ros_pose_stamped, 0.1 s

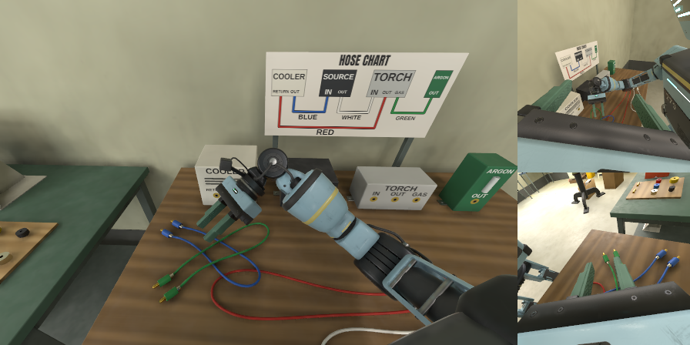R 482 -12 1009, -22 83 -51, 97 23 -4, 36. L 410 199 1340, 12 -98 -16, -96 -7 -28, 110. Base. Head -19 37. Camera 159 -28 1396, 76 -25 -60, -32 -95 0
right_pose: {position: {x: 0.4822, y: -0.0125, z: 1.0092}, orientation: {x: -0.547, y: -0.676, z: -0.291, w: 0.399}}
right_gripper: {position: 0.0361}
left_pose: {position: {x: 0.4104, y: 0.1994, z: 1.3398}, orientation: {x: 0.491, y: -0.581, z: 0.543, w: 0.355}}
left_gripper: {position: 0.1100}
base: {forward: 0.0000, left: 0.0000, turn_left: 0.000}
head: {pan: -0.323, tilt: 0.645}

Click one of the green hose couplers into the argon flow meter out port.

right_pose: {position: {x: 0.5022, y: 0.0205, z: 0.9746}, orientation: {x: -0.514, y: -0.715, z: -0.272, w: 0.389}}
right_gripper: {position: 0.0321}
left_pose: {position: {x: 0.4104, y: 0.1996, z: 1.3398}, orientation: {x: 0.491, y: -0.581, z: 0.544, w: 0.355}}
base: {forward: -0.0001, left: 0.0002, turn_left: 0.000}
